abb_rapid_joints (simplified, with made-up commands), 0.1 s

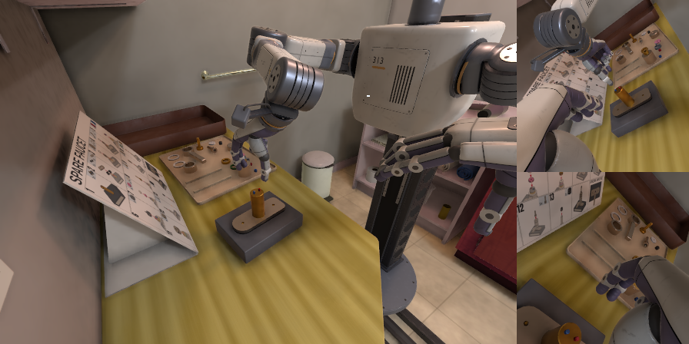R joints 101 -2 -100 69 82 -115 142, 574 -4 1029, -1 -1 -100, 23 -97 0, 61, tips 15 8 124, 23 85 126, 6 85 126, -10 40 66, -21 39 60. L joints 58 74 -37 99 128 -78 -51, 480 310 1117, 8 -30 -95, -24 92 -31, 96, tips 15 12 123, 21 -106 124, 4 -106 125, -13 -107 122, -28 -104 102. Torso joints 690. Base. Camera 781 407 1314, -40 -74 -54, -86 51 -6
T_ROB_R: MoveAbsJ [100.6,-1.6,-99.7,69.0,81.6,-115.2,141.6], v10, fine, tool0;
T_ROB_R: g_MoveTo 61.5;
T_ROB_R: Set_thumb [15.1,8.5,124.4];
T_ROB_R: Set_index [23.4,84.7,125.7];
T_ROB_R: Set_middle [6.3,85.1,125.6];
T_ROB_R: Set_ring [-9.8,39.9,65.9];
T_ROB_R: Set_little [-21.2,38.9,59.7];
T_ROB_L: MoveAbsJ [57.6,73.9,-36.6,98.7,128.0,-78.1,-51.0], v10, fine, tool0;
T_ROB_L: g_MoveTo 96.0;
T_ROB_L: Set_thumb [15.1,12.0,123.1];
T_ROB_L: Set_index [21.1,-105.7,124.2];
T_ROB_L: Set_middle [4.0,-106.2,125.3];
T_ROB_L: Set_ring [-12.5,-106.9,121.6];
T_ROB_L: Set_little [-28.1,-104.4,102.2];
Set_torso [690.3];
Set_base [0.0,0.0,0.0];

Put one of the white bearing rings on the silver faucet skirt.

T_ROB_R: MoveAbsJ [100.5,-1.7,-99.7,68.8,81.6,-115.2,141.5], v10, fine, tool0;
T_ROB_R: g_MoveTo 61.2;
T_ROB_R: Set_thumb [15.2,7.5,124.4];
T_ROB_R: Set_index [22.9,86.1,125.7];
T_ROB_R: Set_middle [6.3,82.5,124.6];
T_ROB_R: Set_ring [-9.9,39.9,65.7];
T_ROB_R: Set_little [-20.9,38.8,59.7];
T_ROB_L: MoveAbsJ [57.6,73.8,-36.6,98.6,128.0,-78.1,-51.0], v10, fine, tool0;
